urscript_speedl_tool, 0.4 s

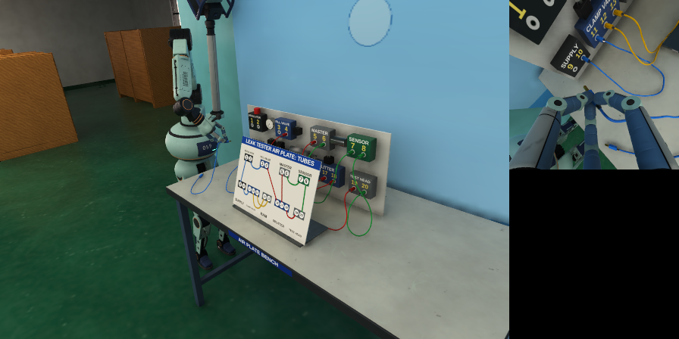R -189 530 1541, 63 75 19, -52 59 -62, 5, tips 0 -10 147, 8 3 143, -13 0 144. Base. Camera 738, -3 41 91, 100 7 0

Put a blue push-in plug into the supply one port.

speedl(in_tool([-0.032, -0.021, 0.222, 0.19, -0.24, 0.05]), a=5)
rq_move(248)
set_thumb([0.000, 0.000, 0.000])
set_index([0.000, 0.000, 0.000])
set_middle([0.000, 0.000, 0.000])
set_base([0.000, 0.000, 0.000])
